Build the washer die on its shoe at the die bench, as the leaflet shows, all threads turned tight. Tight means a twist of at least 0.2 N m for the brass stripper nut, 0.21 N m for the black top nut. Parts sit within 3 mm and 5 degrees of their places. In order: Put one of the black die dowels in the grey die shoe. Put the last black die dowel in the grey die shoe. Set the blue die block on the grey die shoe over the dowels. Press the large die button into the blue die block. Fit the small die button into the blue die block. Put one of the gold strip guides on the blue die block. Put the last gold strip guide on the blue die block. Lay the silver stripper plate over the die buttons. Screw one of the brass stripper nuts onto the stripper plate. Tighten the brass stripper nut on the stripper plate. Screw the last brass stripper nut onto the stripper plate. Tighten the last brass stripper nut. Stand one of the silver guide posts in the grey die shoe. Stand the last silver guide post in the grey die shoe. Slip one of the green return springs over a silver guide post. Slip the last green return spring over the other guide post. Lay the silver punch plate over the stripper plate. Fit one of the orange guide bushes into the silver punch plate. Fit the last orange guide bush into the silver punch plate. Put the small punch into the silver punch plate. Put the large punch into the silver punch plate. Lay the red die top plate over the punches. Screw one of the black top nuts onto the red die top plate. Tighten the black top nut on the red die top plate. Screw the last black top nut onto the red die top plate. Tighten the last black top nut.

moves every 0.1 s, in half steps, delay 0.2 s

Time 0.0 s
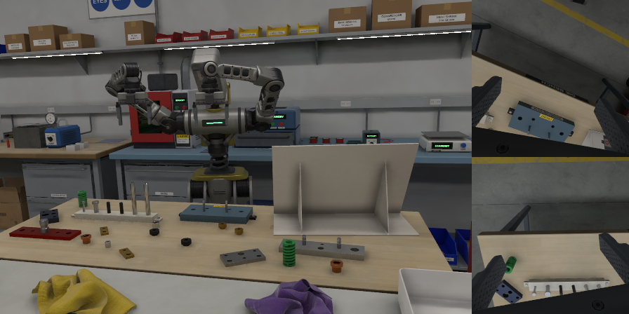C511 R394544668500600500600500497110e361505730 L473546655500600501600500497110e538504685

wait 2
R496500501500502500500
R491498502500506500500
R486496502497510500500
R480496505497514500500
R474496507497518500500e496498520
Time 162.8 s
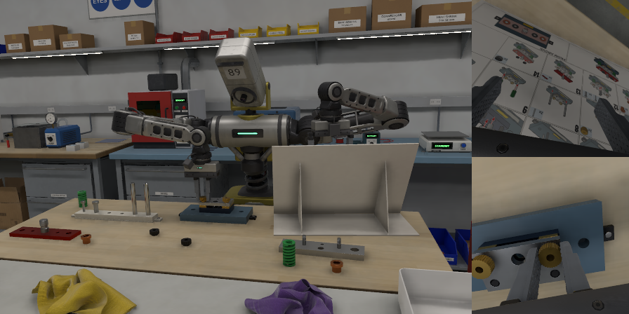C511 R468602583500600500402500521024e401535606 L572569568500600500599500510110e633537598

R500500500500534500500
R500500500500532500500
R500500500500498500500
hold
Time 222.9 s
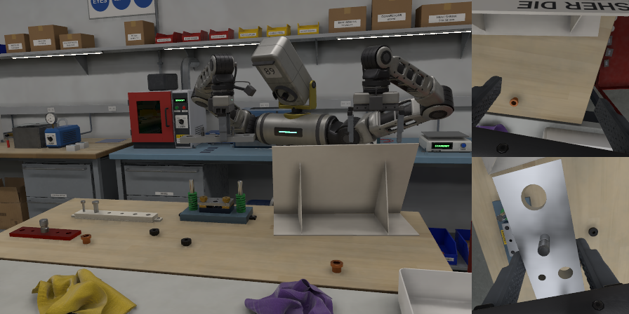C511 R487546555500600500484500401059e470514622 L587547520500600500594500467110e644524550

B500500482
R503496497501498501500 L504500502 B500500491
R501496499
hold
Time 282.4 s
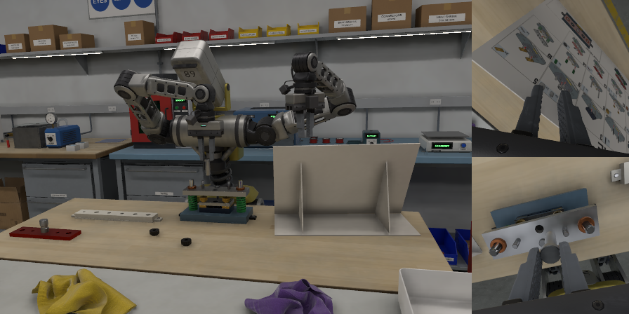C511 R476568582500600500403499524022e410504607 L550547555500600500590500544019e590524606

R501546499
R499530499
R500516500
hold
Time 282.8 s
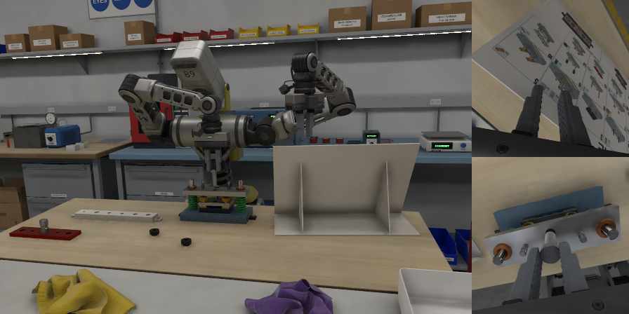C511 R478578581500600500403500525022e411507604 L550547555500600500590500544019e590524606

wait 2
R500500500
R500502500
R501506501
R501510501
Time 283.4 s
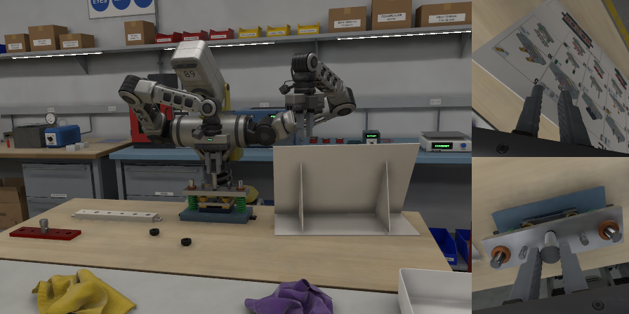C511 R478579581500600500403500525022e411508604 L550547555500600500590500544019e590524606

R500512500
R500510500
R500510500
R500512500
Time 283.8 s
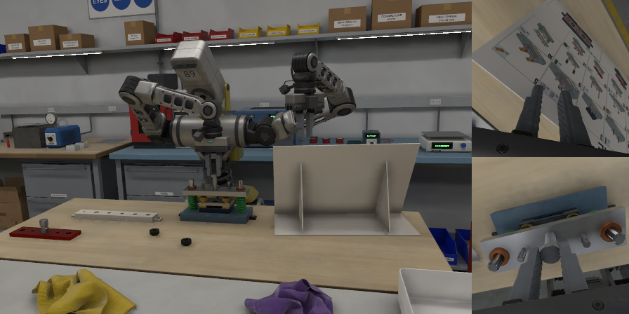C511 R478581582500600500403500525022e412508604 L550547555500600500590500544019e590524606

R500512500
R500510500
R500510500
R500510500
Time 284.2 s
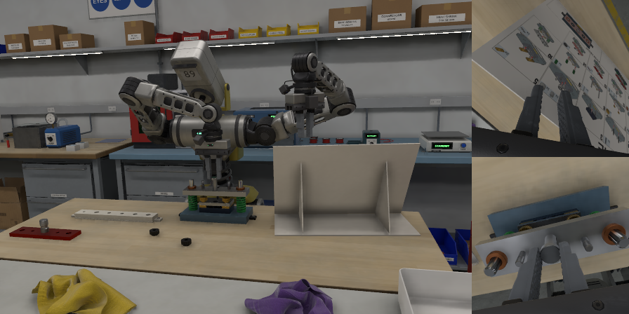C511 R478584582500600500403500525022e412509603 L550547555500600500590500544019e590524606

R500510500
R500510500
R500510500
R500510500
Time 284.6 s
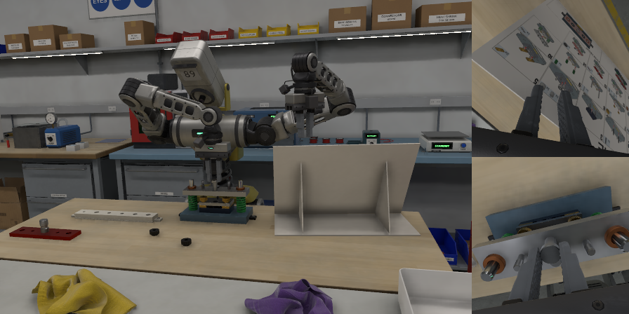C511 R478586582500600500403500525022e412510602 L550547555500600500590500544019e590524606

R500510500
R500510500
R500510500
R500510500
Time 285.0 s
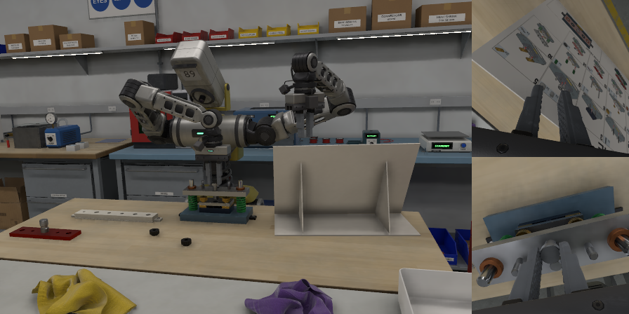C511 R478588582500600500403500525022e412511602 L550547555500600500590500544019e590524606

R500510500
R500510500
R500512500
R500512500
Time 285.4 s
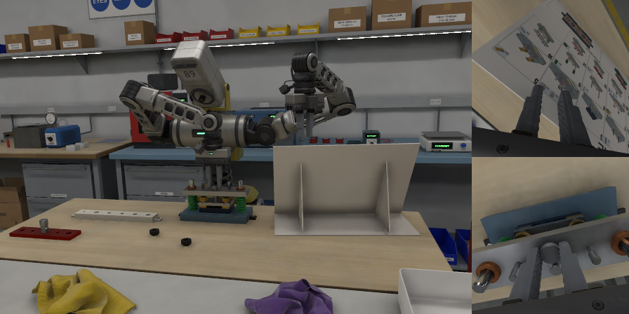C511 R478591581500600500403500525022e413512601 L550547555500600500590500544019e590524606

R499508501
hold
hold
R500500500
hold
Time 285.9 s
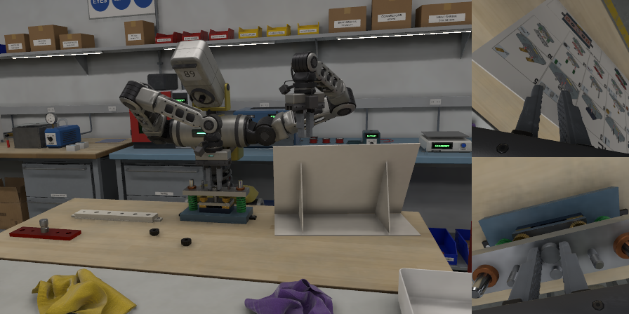C511 R478592581500600500403500525022e413512601 L550547555500600500590500544019e590524606

hold
hold
R500500500500500500510
hold
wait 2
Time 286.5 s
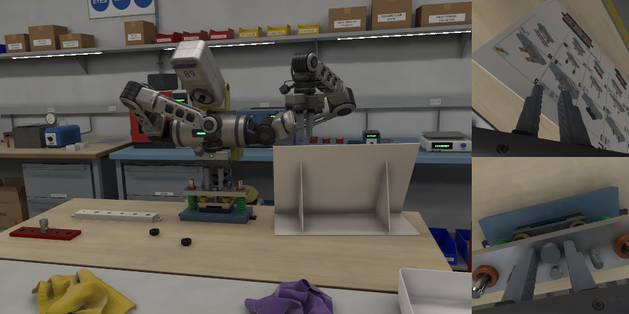C511 R478592581500600500403500525032e413513601 L550547555500600500590500544019e590524606

R500496500
R500488500
R500474500
R500456500
R499448501
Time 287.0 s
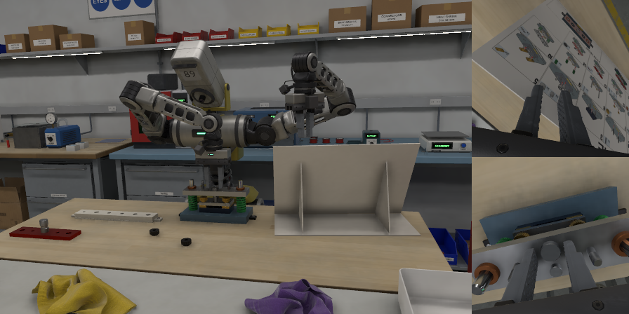C511 R478589582500600500403500525032e413512601 L550547555500600500590500544019e590524606

R494458500500498500500
R482474495500494500500
R457490488500484500500
R427498483500474500540
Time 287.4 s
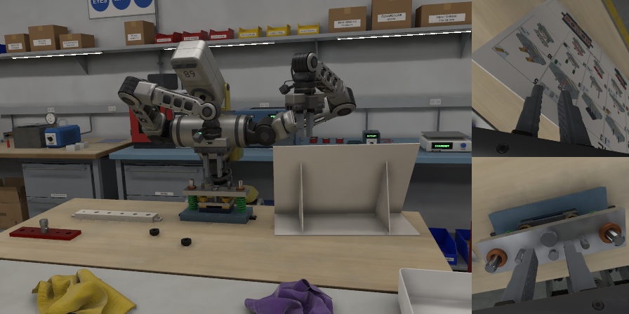C511 R476580581500600500403500523032e410509604 L550547555500600500590500544019e590524606

R401500477500466500500
R387500474500460500500
R382502472501458501500
R382504472500458503500
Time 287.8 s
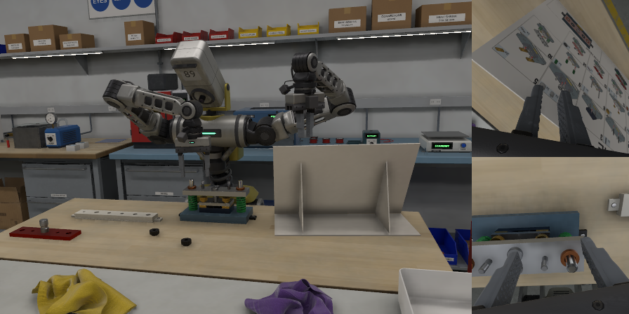C511 R456580577501600500400501498072e391512607 L550547555500600500590500544019e590524606

R381508473499458501500e419528539
R380512472500458500500e424530542
R381518470500458500500
R382524472501458501500
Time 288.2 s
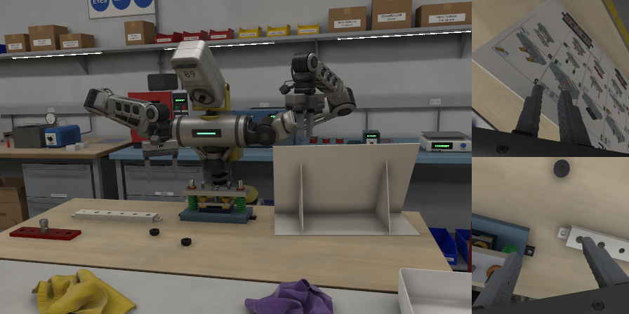C511 R430581571501600500406500467072e373519616 L550547555500600500590500544019e590524606

R382530472501456501500
R382532472499456501500
R382536472499458501500
R382538472500458500500e472530526
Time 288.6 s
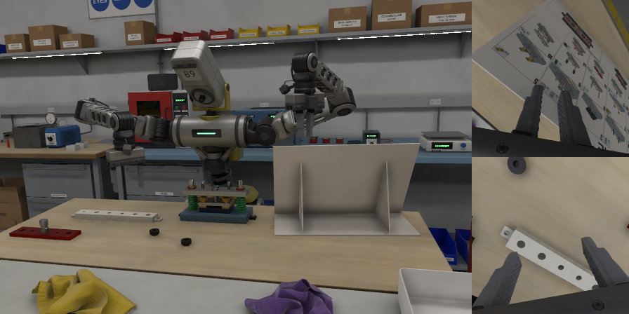C511 R403588566500600500421500438072e361529624 L550547555500600500590500544019e590524606

R381538470500456500500e478526523
R381534470499456501500e484526515
R382532472499458501500
R385526472499458501500
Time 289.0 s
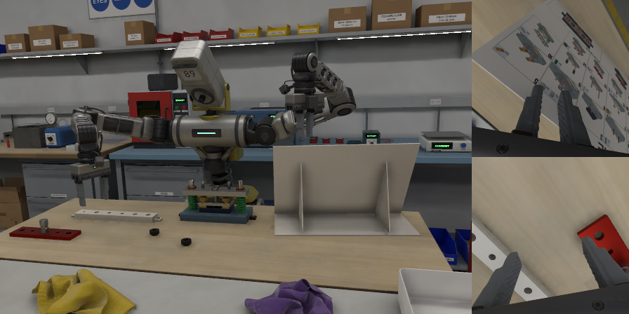C511 R377596560501600500445500417072e356535629 L550547555500600500590500544019e590524606

R392520474500460500500
R412514478500468500500
R444508483499478501500
R472502490499488501500
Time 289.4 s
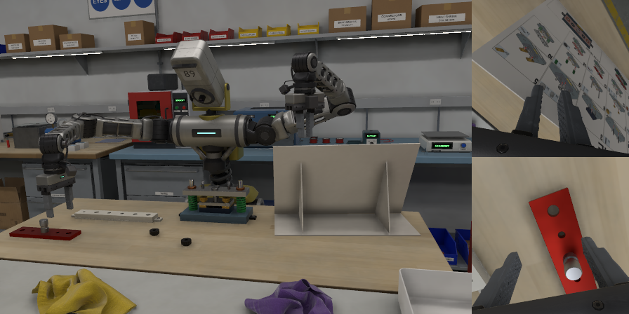C511 R353601555501600501470501405072e356541627 L550547555500600500590500544019e590524606

R490500495499494501500
hold
hold
hold
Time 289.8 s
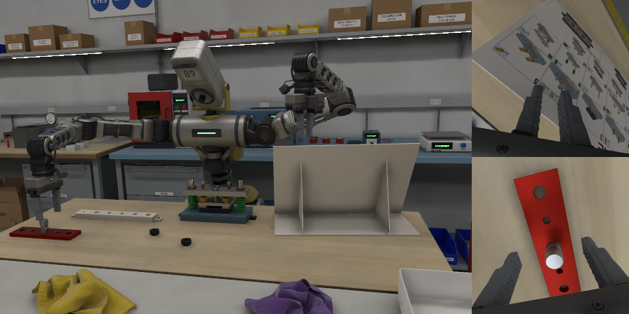C511 R349601554500600500476500403072e356541626 L550547555500600500590500544019e590524606

hold
R500516500
R497536500
R497552500
R500558500
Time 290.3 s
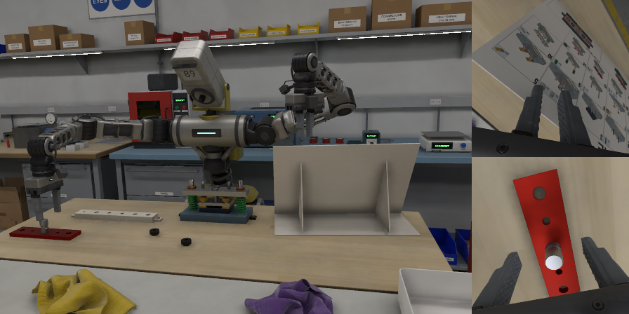C511 R349604554500600500476500403072e356543626 L550547555500600500590500544019e590524606

R500550500
R500536500
R500522500
R500512500500500500460
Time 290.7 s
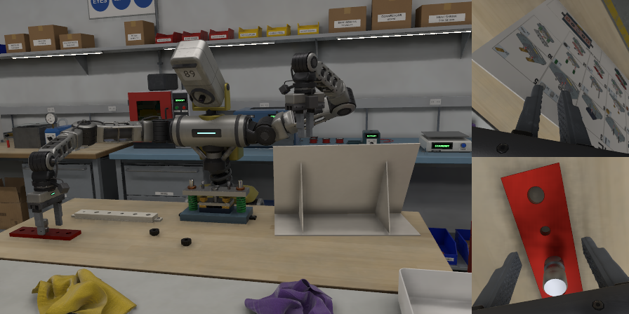C511 R349615554500600500476500403072e356547625 L550547555500600500590500544019e590524606

R500504500500500500460
R501500499500500500460
R501500499500500500490
R501500499500500500490
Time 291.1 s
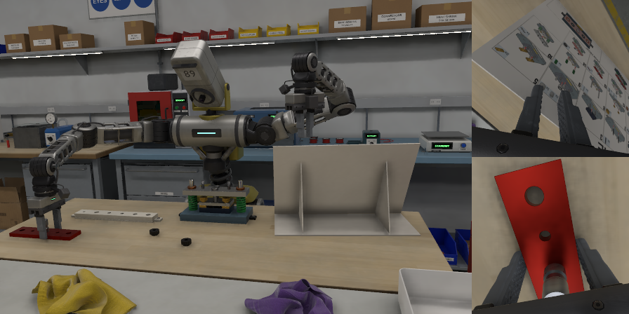C511 R349617554500600500476500403058e357548625 L550547555500600500590500544019e590524606

R500500500500500500490
R500498500
R500486500
R501466499
R506430500e500462506
R515400505
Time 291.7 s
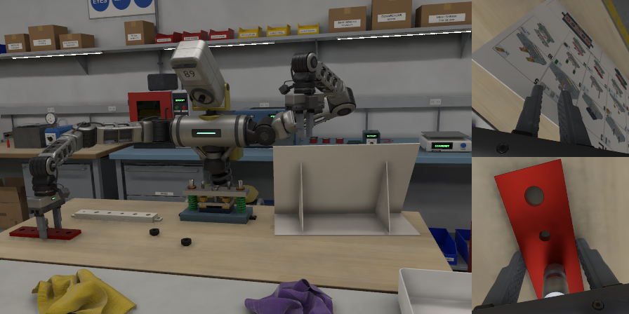C511 R349614554500600500476500403059e356547625 L550547555500600500590500544019e590524606

R542388510
R576392518
R602398523
R618408528
